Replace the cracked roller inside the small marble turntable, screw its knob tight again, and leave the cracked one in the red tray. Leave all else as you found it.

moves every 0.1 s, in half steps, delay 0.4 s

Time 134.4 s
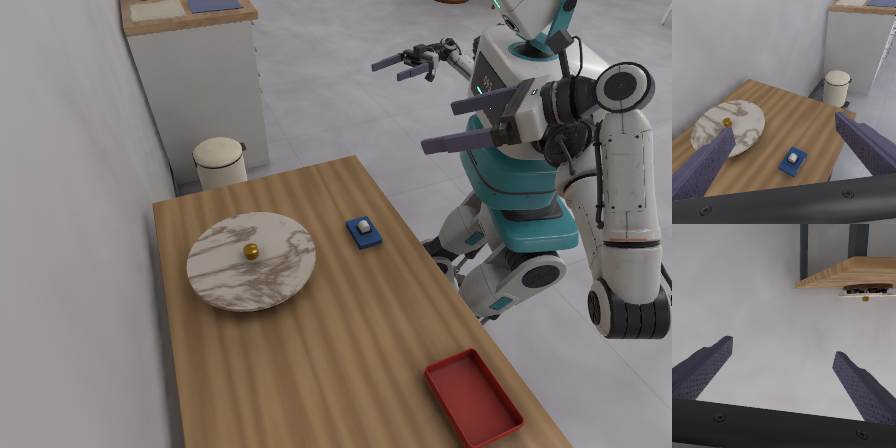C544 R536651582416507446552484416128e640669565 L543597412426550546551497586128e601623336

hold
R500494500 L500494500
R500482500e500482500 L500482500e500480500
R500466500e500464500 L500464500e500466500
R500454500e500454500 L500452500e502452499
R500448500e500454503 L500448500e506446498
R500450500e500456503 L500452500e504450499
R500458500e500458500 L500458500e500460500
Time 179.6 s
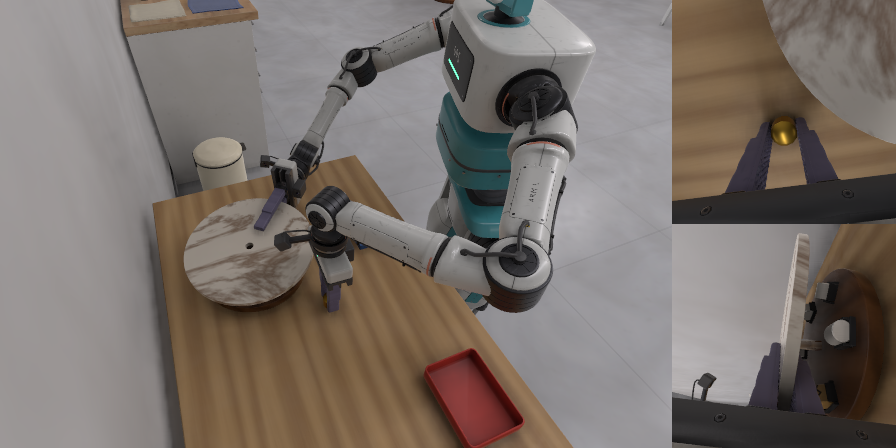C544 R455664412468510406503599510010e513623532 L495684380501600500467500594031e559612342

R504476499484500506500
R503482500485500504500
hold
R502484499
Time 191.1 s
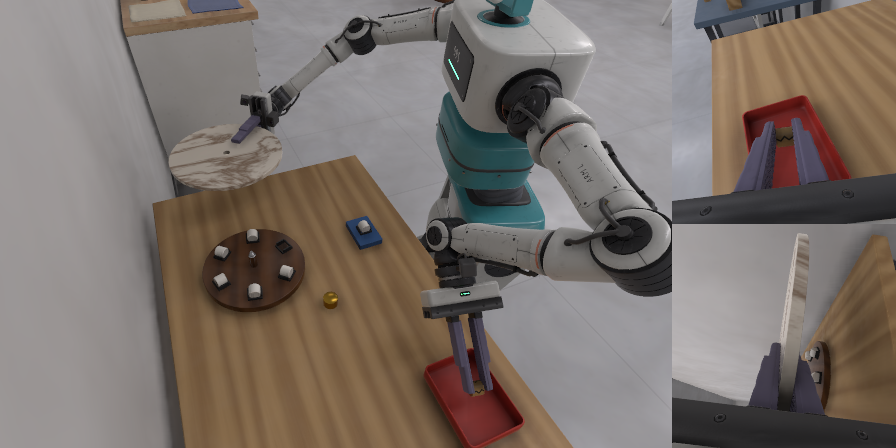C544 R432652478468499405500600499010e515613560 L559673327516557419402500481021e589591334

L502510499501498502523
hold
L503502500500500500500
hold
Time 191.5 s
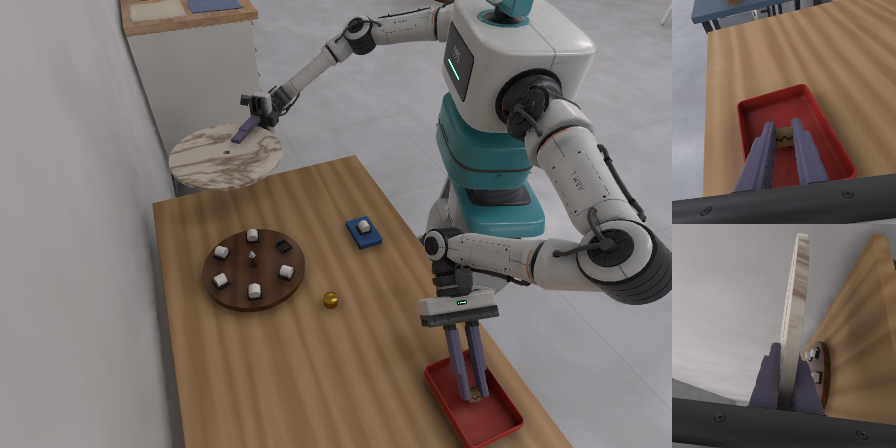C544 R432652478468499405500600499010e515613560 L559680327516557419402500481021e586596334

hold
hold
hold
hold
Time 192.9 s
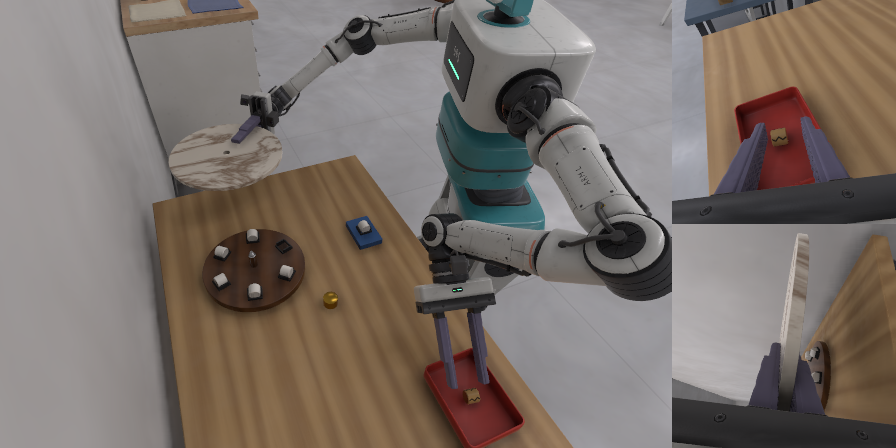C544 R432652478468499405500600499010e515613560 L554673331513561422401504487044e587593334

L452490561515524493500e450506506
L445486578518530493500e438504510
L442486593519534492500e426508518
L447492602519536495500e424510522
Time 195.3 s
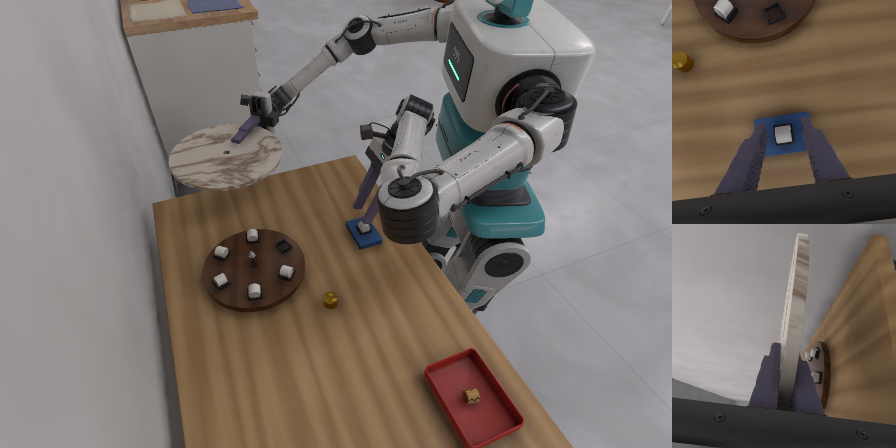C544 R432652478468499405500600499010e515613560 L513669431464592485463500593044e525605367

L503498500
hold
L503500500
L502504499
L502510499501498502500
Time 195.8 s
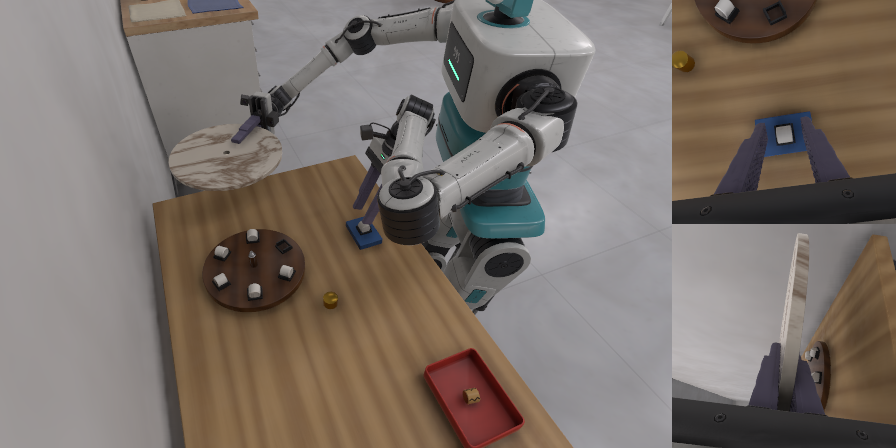C544 R432652478468499405500600499010e515613560 L513669430464592485463500593044e525605366

L502522496501496502500e503504497
L502530496500496500500e503510497
L500530497
L502526499
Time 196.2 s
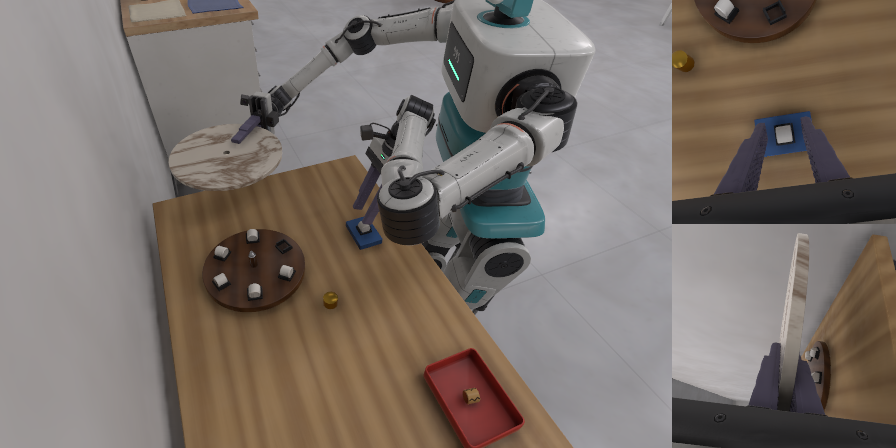C544 R432652478468499405500600499010e515613560 L513670430464592485463500593044e526605366

L503518500
L503510500
hold
hold
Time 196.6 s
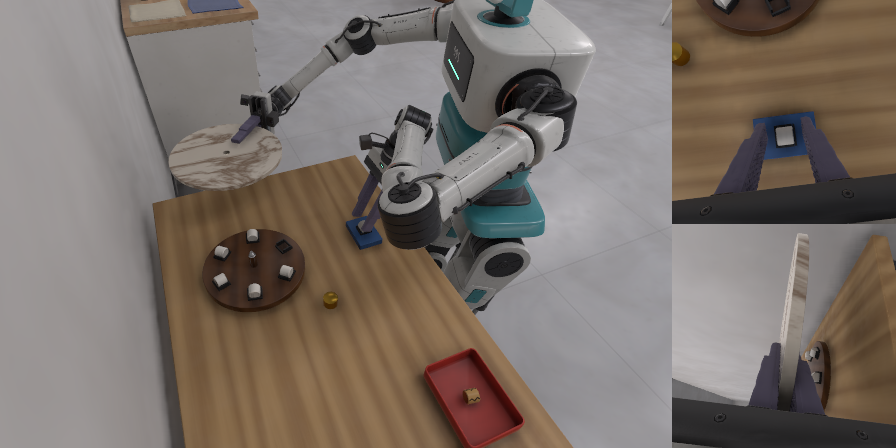C544 R432652478468499405500600499010e515613560 L512676430464592485461500592044e526608366

L503498500500500500460
L503498500500500500460
L500498500500500500460
hold
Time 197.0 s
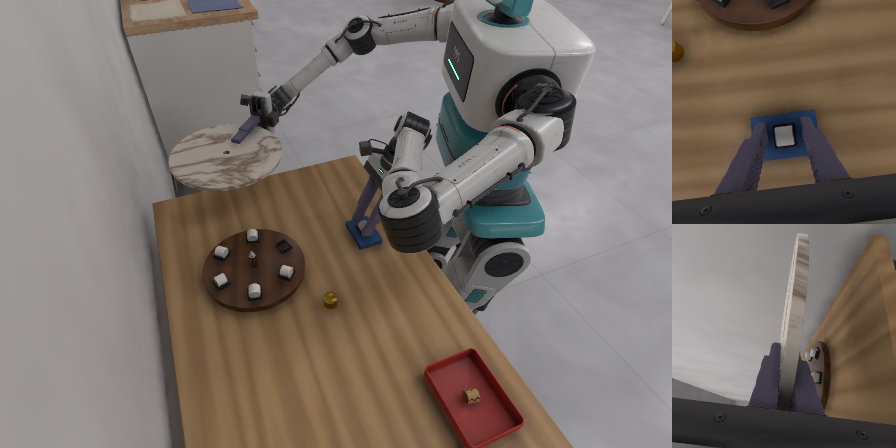C544 R432652478468499405500600499010e515613560 L513678430464592485461500592044e527609366

L503498500501500502469
hold
L503500500
hold
hold
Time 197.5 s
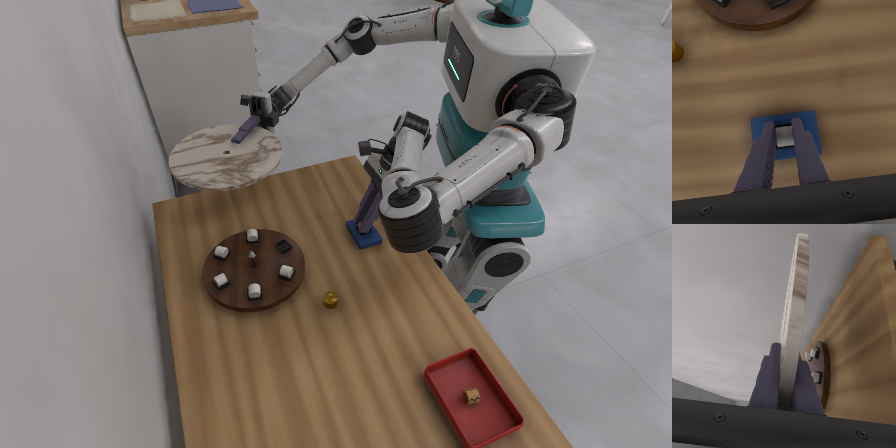C544 R432652478468499405500600499010e515613560 L512678430464592485461500592021e527609366

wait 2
L503492500
L500482500500502500500
L489468496501510502500
L471458490504524505500
L445458484508548506500
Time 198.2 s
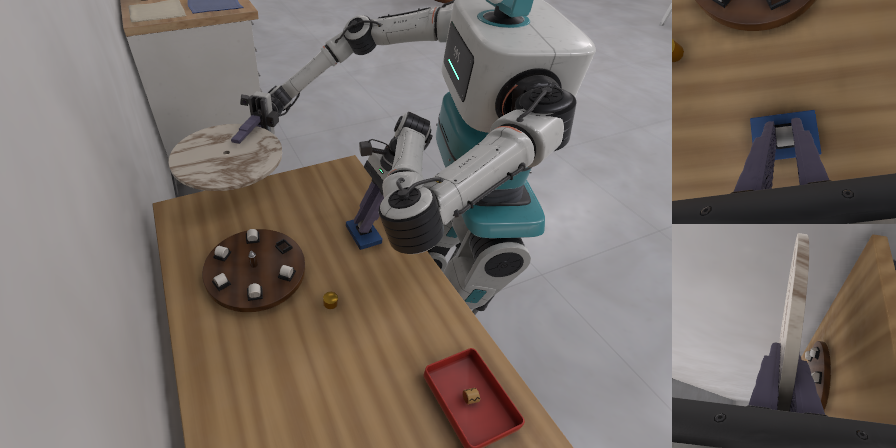C544 R432652478468499405500600499010e515613560 L513678430464592485461499592021e527609366

L420464479512566511500
L411474475511572517500e613464410
L413484474511572522500e602468435
L417490476509566524500e582484455
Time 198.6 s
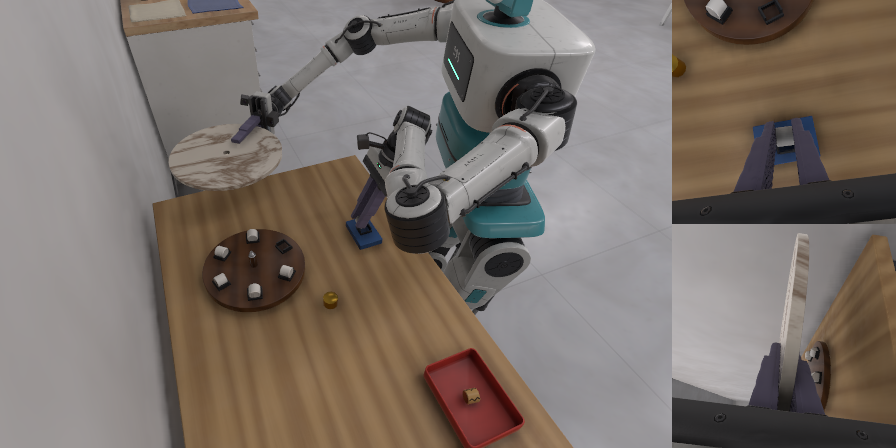C544 R432652478468499405500600499010e515613560 L508671429461592492474497597021e534602356

L427494478509558524500e558496472
L434498480508550525500
L439500481506548526500
L445504481505544525500
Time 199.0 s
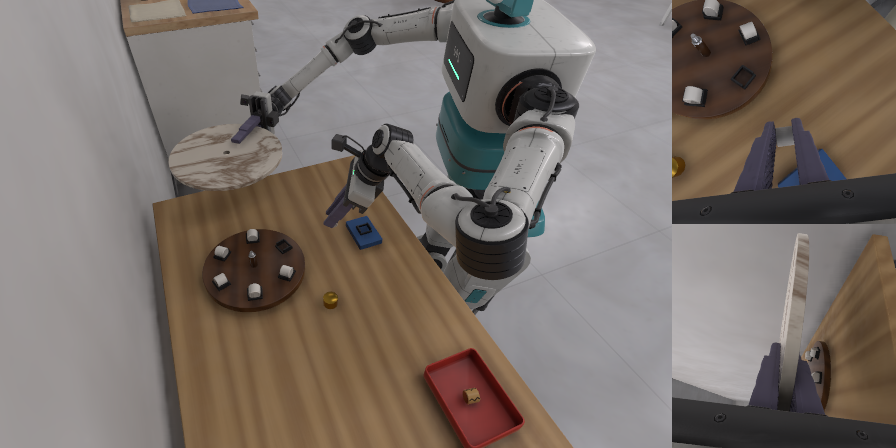C544 R432652478468499405500600499010e515613560 L489667423454586522526489596021e555596341

L450508482504536523500
L457514486504532523500
L472518492501522517500
L489520496501510510500
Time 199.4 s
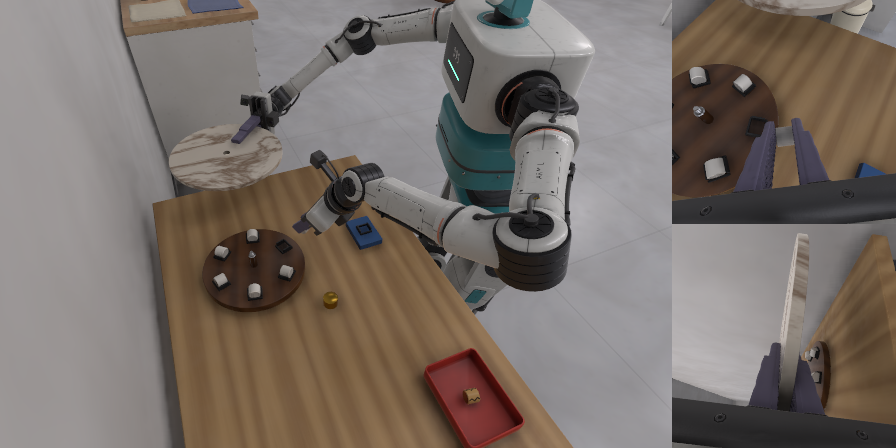C544 R432652478468499405500600499010e515613561 L474667419453576545561492578021e559596339

L499518498
L503512500
hold
hold
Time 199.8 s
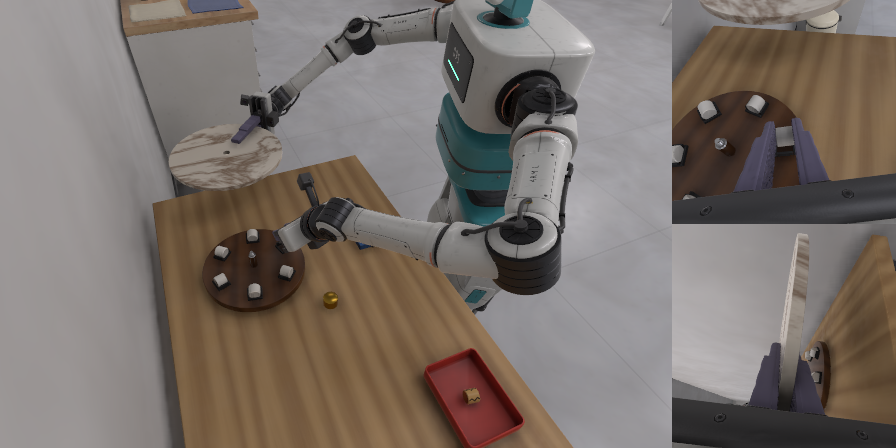C544 R432652478468499405500600499010e515613561 L466670416453569556576499566021e558599340

L503498500
hold
hold
L501502502
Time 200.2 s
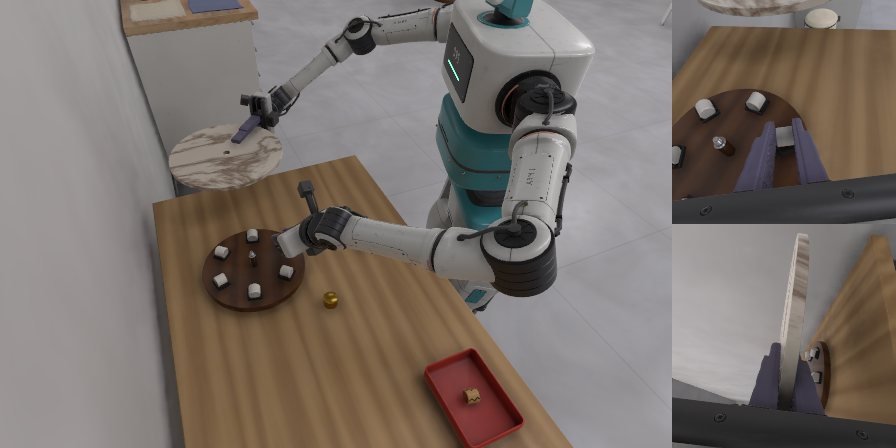C544 R432652478468499405500600499010e515613561 L466673416452568556576500565021e557600340

L501506502500502500500
L502510499
L502512499
L502510499
L503506500
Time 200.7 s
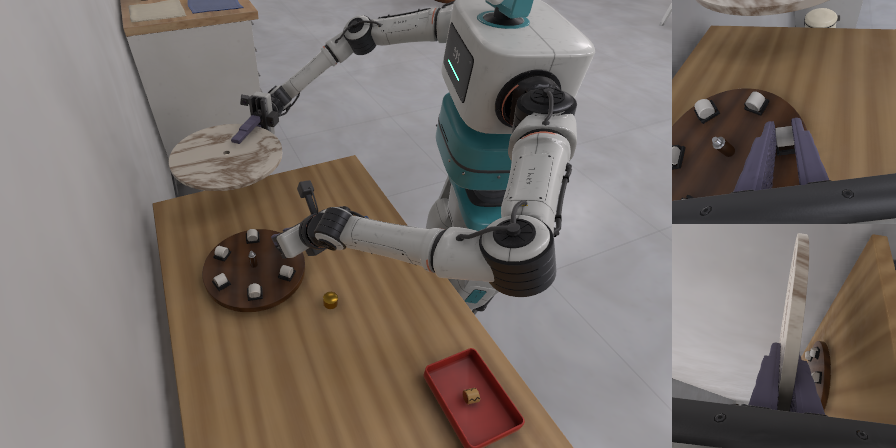C544 R432652478468499405500600499010e515613561 L466674416453568556576500564021e557600340

hold
hold
L503498500500500500529
hold
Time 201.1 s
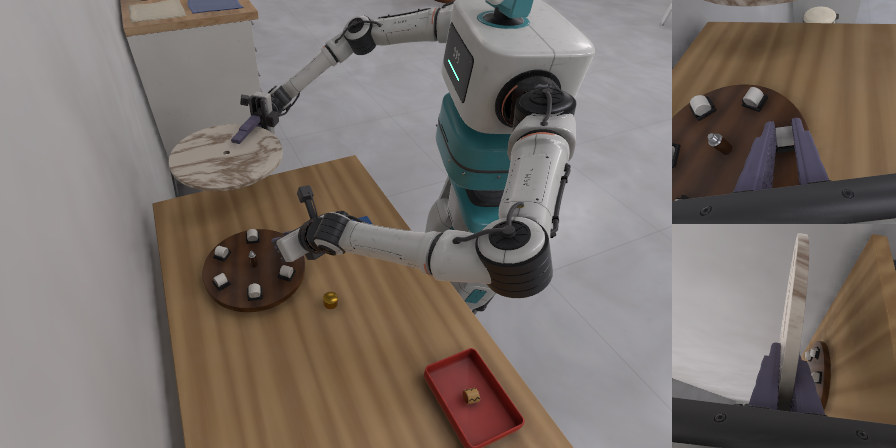C544 R432652478468499405500600499010e515613561 L466676416453568557577500564021e556602341

hold
hold
hold
hold
R503486497
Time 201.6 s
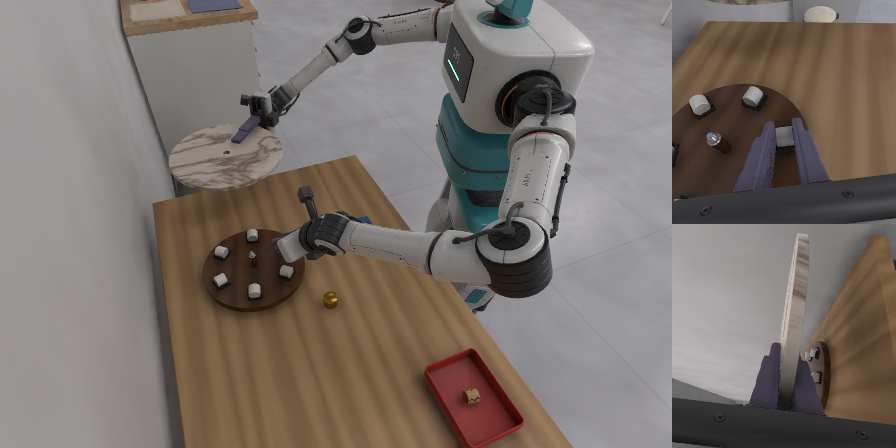C544 R432652478468499405500600499010e515613561 L466677416453568556577500564031e556602341

R507486489 L500492500
R510486478 L502482499
R516486460 L509468492500496503500
R523486444 L521458482500492503500
R531486422493498504500 L538448468503484503500
R536488407 L552446453504476505500
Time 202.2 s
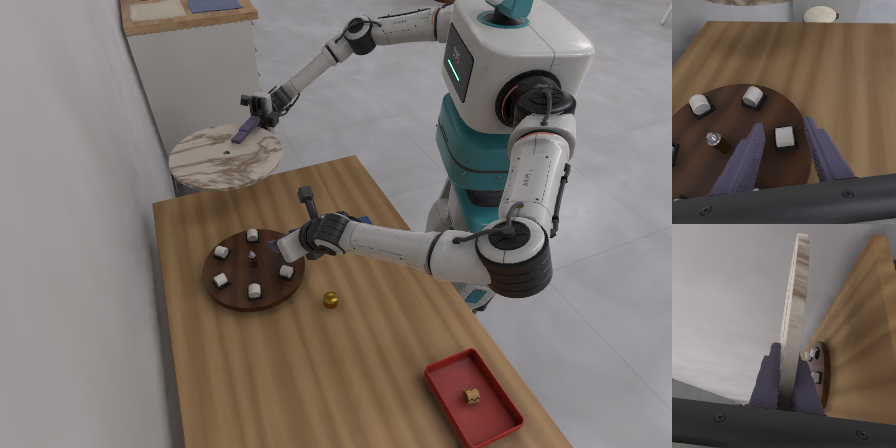C544 R432652477468499405500600499010e515613561 L465676416453568556577500564050e557601341

R540486398493498504500 L568454438506470508500
R543488396 L579464429508468509500
R542490397494498502500 L582480426508468509500
R540490398 L576492431506470508500
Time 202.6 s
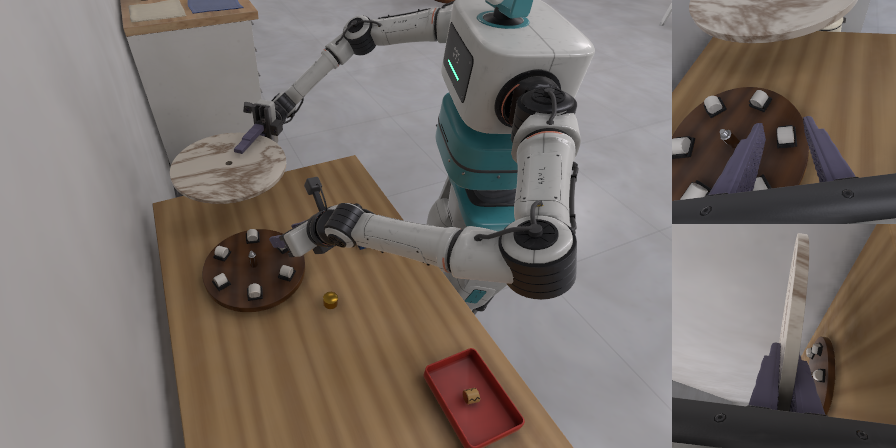C544 R436653466467500405500600500010e514613560 L470668412448567553572501569050e565598338

R538492405 L558500448505478506500
R535494411491498502500 L538502468504486505500
R531498419 L518502485
R529498426493498504500
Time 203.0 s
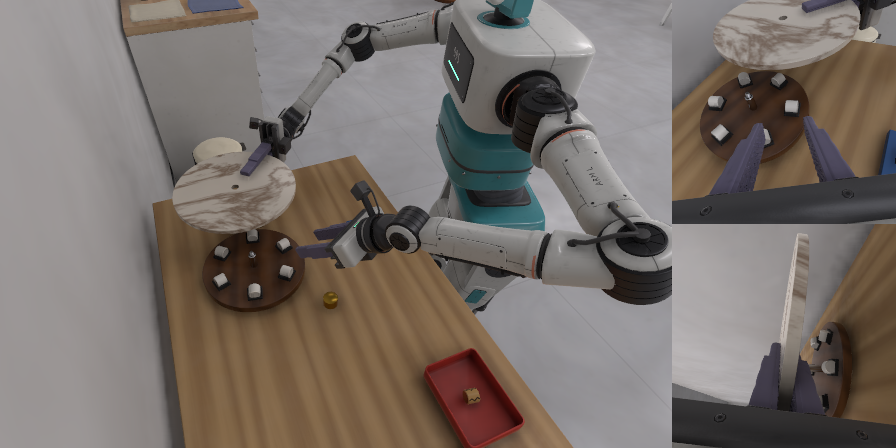C544 R445654441467502406501600502010e512616551 L487660395431560541551501586050e599593335

R527500438494498502500 L500498500500500500500
R523500449496498501500 L501498502
R516500466497498503500
R512500477498498501500
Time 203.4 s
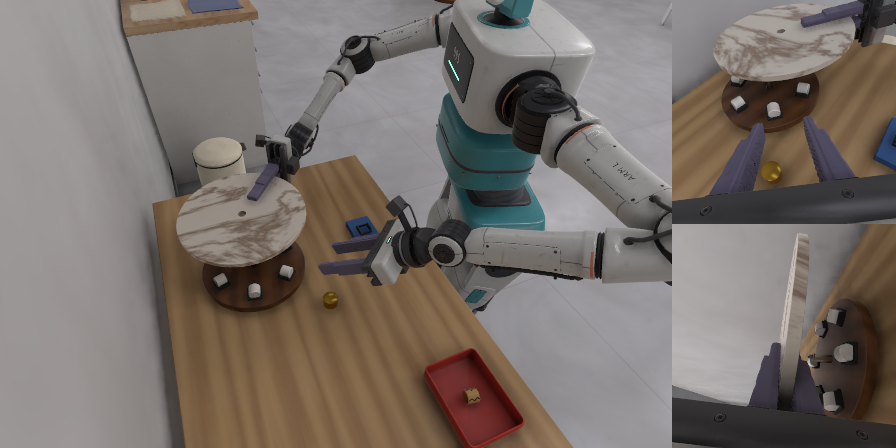C544 R450656425467503406501600503010e512621543 L494660389426557536543500590050e607592337

R507502489502500499500
R503500495503500500500
R503500497503498500500
R502500499501500502500
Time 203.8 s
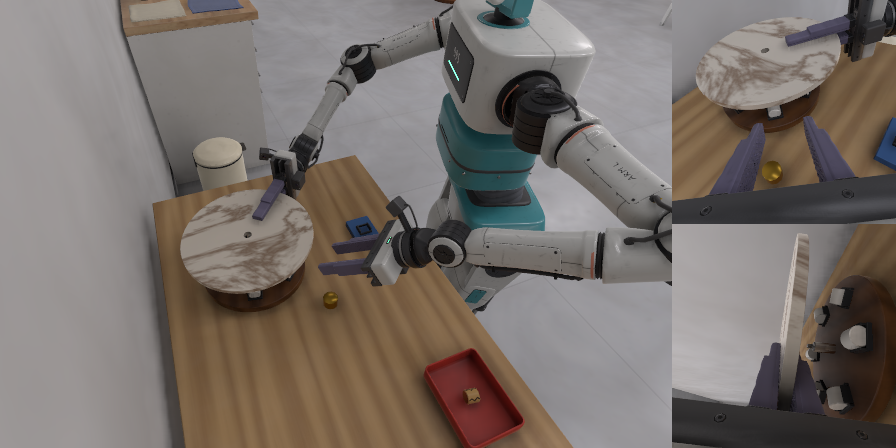C544 R455660413468508405503600508010e512622535 L494660389426557536543500590050e607592337

R500498500498500501500
R501496502497500500500
R500492500497500503500
R500494497503500500510
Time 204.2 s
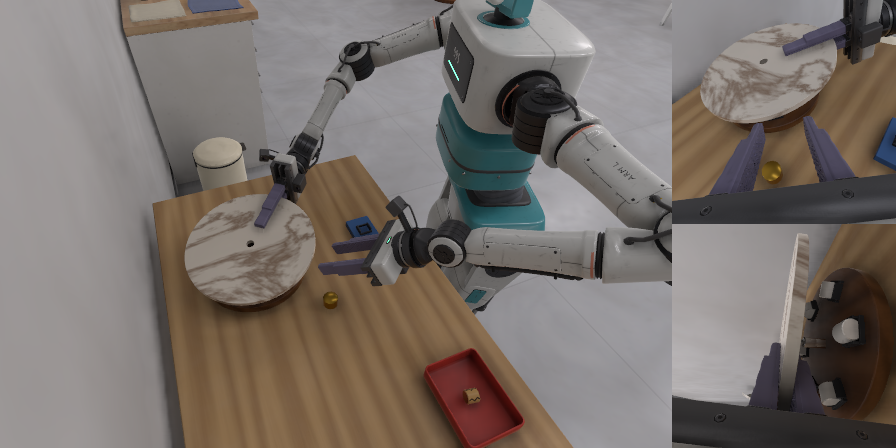C544 R455663412469518407506598517010e511619534 L494660389426557536543500590050e607592337

R502492496497498500508
R502492499490500503514
R501494502487500506500
R500490503487500506500
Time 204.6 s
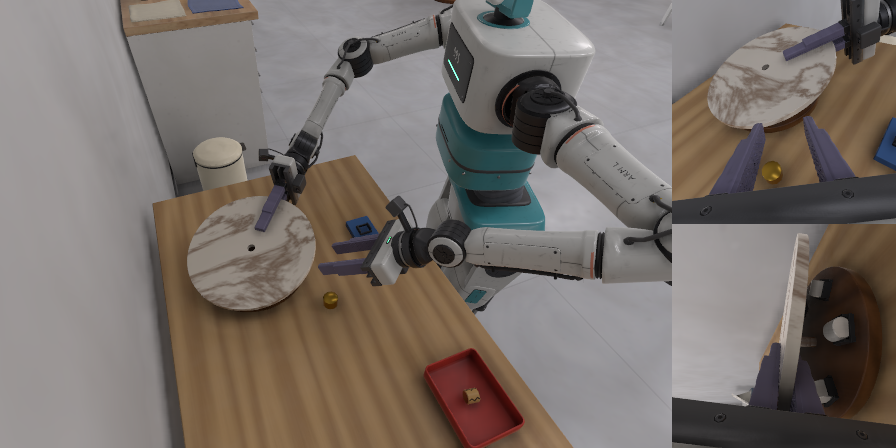C544 R455665412469524408508597523010e510615533 L494660389426557536543500590050e607592337

hold
hold
hold
hold
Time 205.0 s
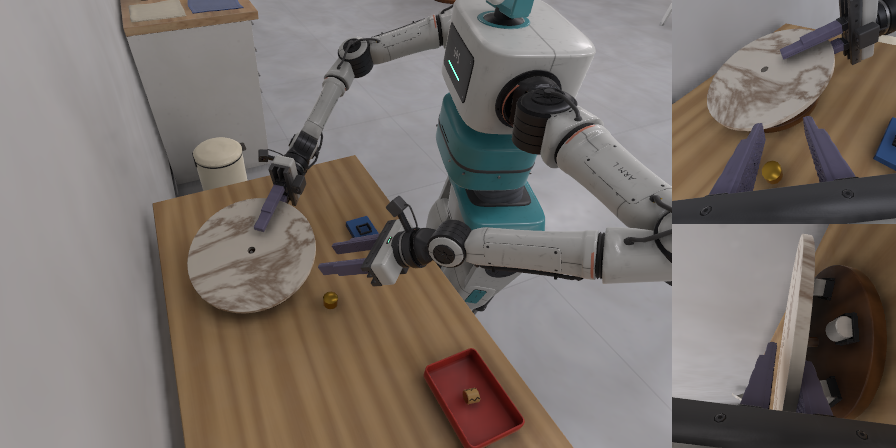C544 R455665411469521407507598520020e511619533 L494660389426557536543500590050e607592337

hold
hold
R500492500496500501505 L502502499505492491500
R497492500494500502513 L499506496512484480500
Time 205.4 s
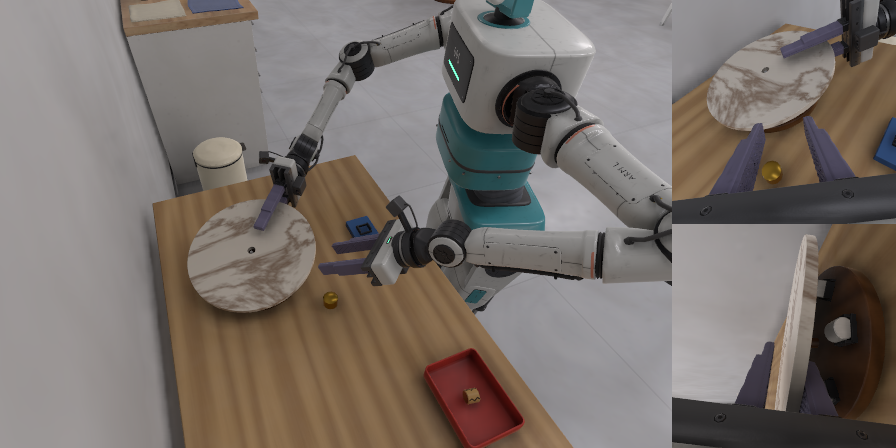C544 R455665411469519407506598518026e511619533 L494660389426557536543500590050e607592337

R499494498493500504500 L498512491520470465500
R500494500491500505524 L497520487528454450500
R503498503490500503500 L497524484532440439500
R501504504490500503511 L499528483531430435500
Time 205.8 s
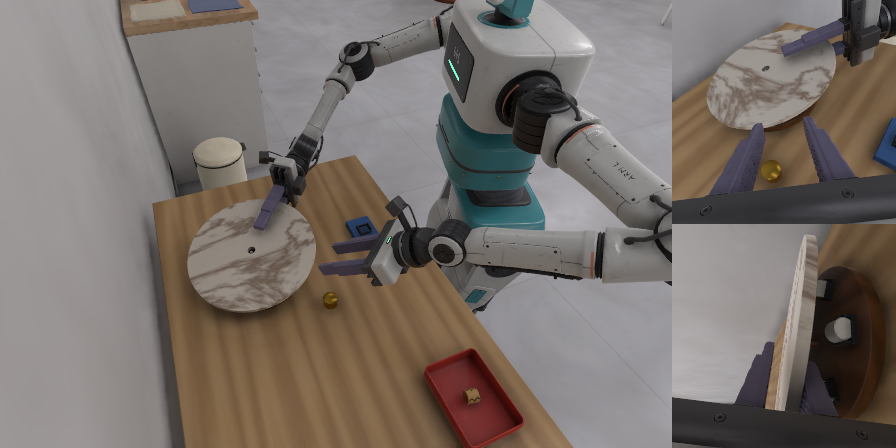C544 R455665411469518407506598517026e511620532 L494661389428560534540495592050e606593336

R500500503490500503500 L501528483527422436500
R501502502493500504512 L503528482520416436500
R501500502494500502500 L505528481512412440500e393494506
R503500500496500501513e503502495 L507526484506410445500e397488514
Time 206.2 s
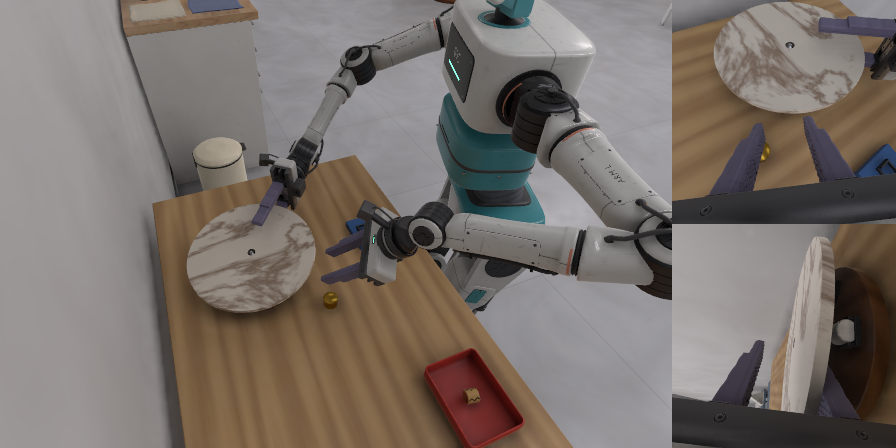C544 R455664411468511406504599510061e513624531 L493665386444579525497467594050e593594334

R502496499496500501500 L508524485500416453500
R501498502498500501512 L507520486495426460500
R500496503498500501500 L505514491494444471500
R500496503497500500500 L505508496496466483500
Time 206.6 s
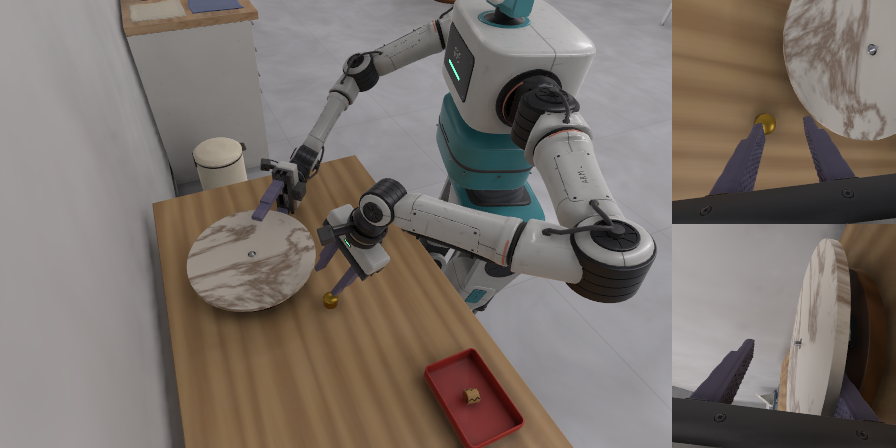C544 R455664412468504405501600503086e514626530 L494671382474596511429473565050e571593336

R501496502 L502504499498484491500
hold
hold
hold
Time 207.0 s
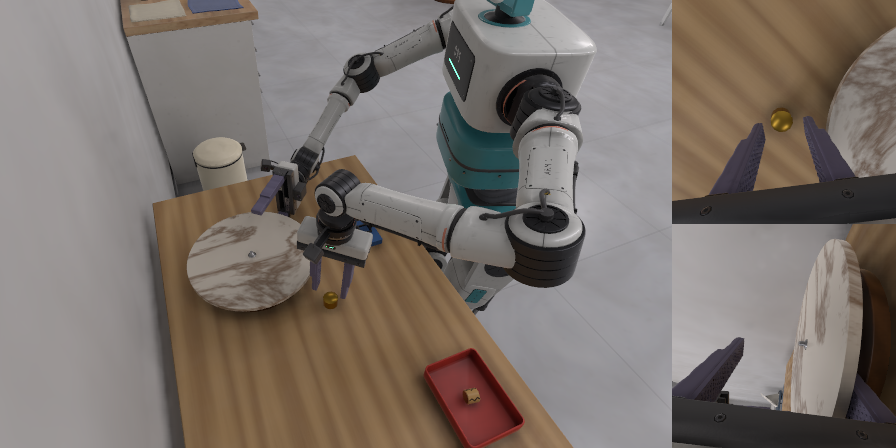C544 R455663412468501405500600501100e514627530 L495675380496600501403496526050e560593339

hold
hold
R500502500
R499506498
R499508498
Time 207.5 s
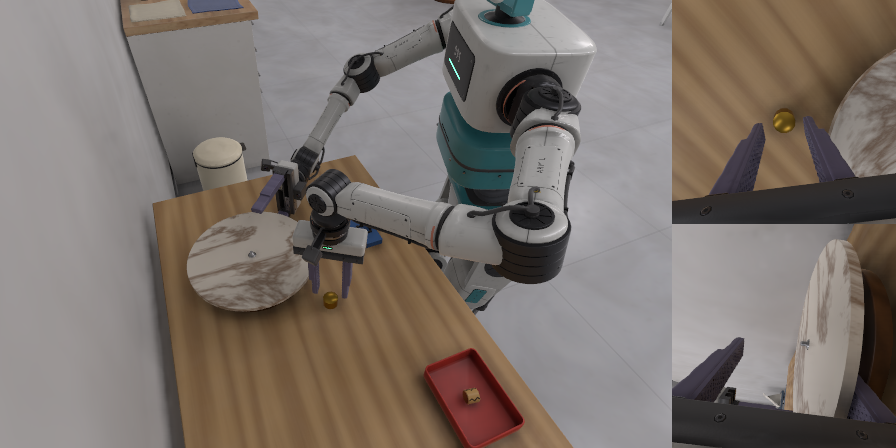C544 R455663412468500405500600500100e514627530 L495676380500600500402500519050e557593340

R500506500 L497500500
hold
hold
hold
R498500501 L501506502
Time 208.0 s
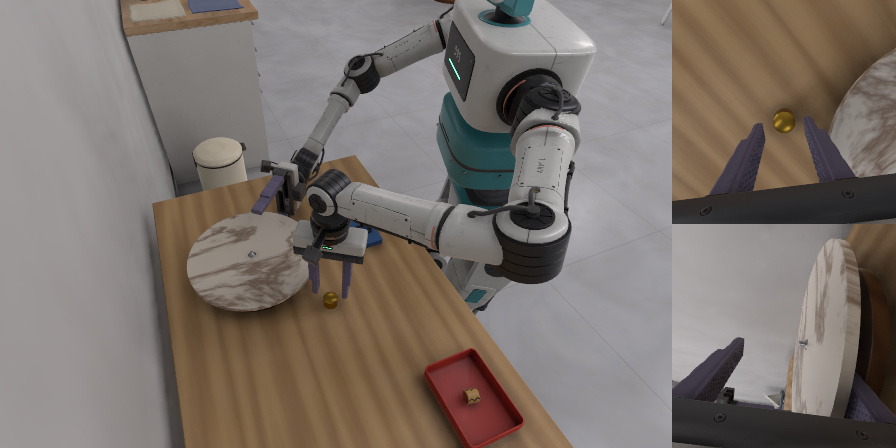C544 R455664412469500405500600500100e515627529 L495676380500600500402500519050e557593340

R500498503 L503514500
R502496509 L502524499
R504496517 L500530500
R511498532498500501500 L500532500
R516500547 L500528500
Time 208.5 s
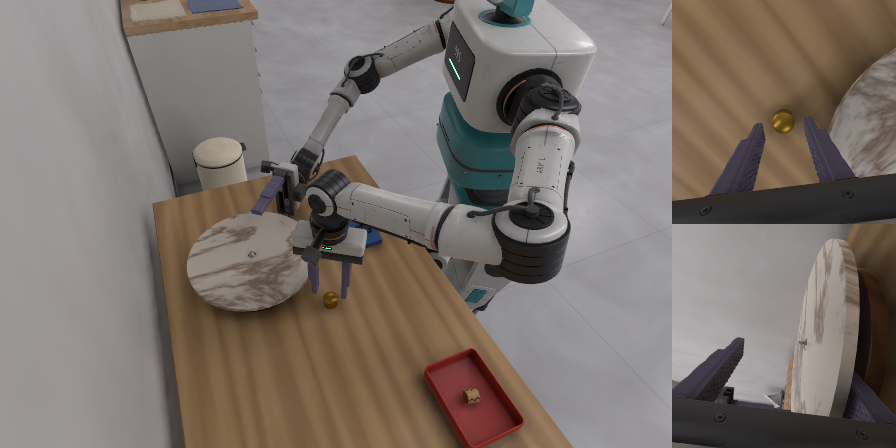C544 R455664412469500405500600500100e515627530 L495677380500600500402500519050e557594340

R518500553 L500518500
R518498555 L500510500498500501460
R519500557 L500504500498500501460
R519500557 L500500500500500500460
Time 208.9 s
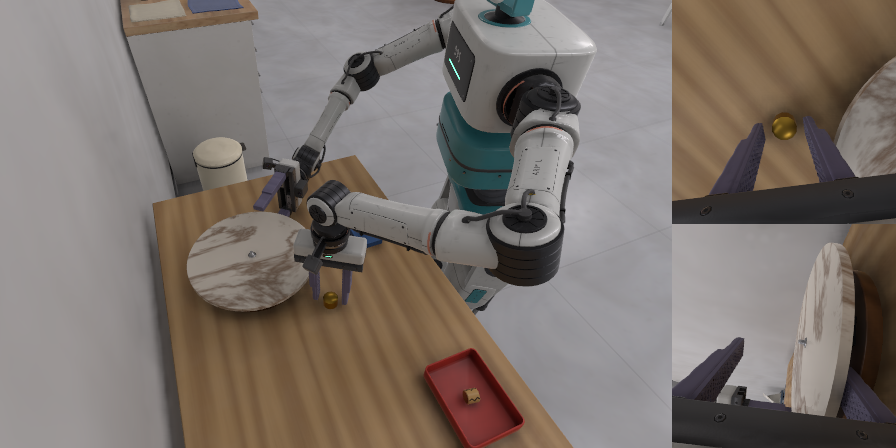C544 R457664417468500405500600500100e515628538 L495683379500600500402500519050e556595341

R519498557 L500500500500500500460
R519494557 L500500500500500500469
R521488556
R519480554
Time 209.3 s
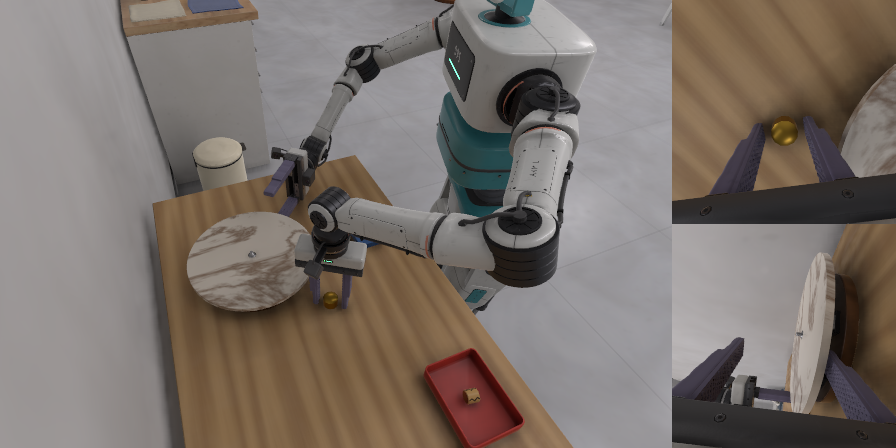C544 R461664430468500405500600500100e517627551 L495685380500600500402500519037e556596341

R518474553
R518472550
R515478537
R508486522
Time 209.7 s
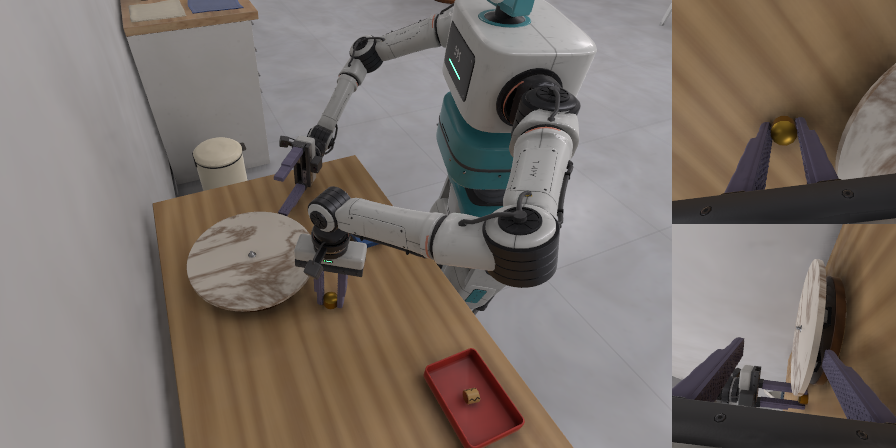C544 R464662441468500405500600500100e520626561 L495685379500600500402500519031e556596341

R503492510
hold
hold
hold
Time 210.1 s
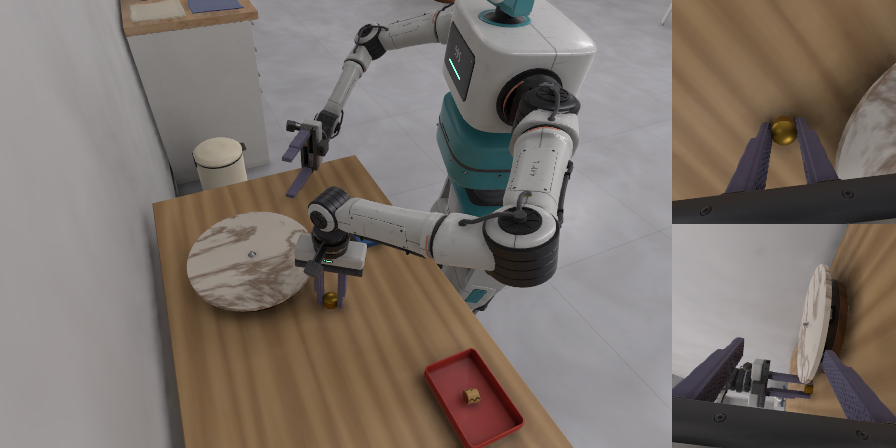C544 R468656451468500405500600500100e524620572 L495685380500600500402500519031e556596341

L500492500
L500482500
L496464501
L493446504
Re500502500 L486432509500498500500e493476504
